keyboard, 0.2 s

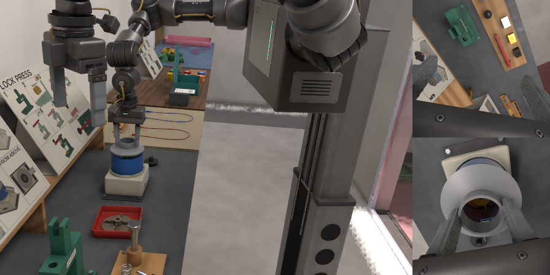R -224 512 1137, 0 100 0, -100 0 3, 53. L -201 216 603, 0 100 0, 74 0 -68, 110. Base. Camera 685, 3 39 92, 100 -7 0

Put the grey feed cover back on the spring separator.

R> f1 x6
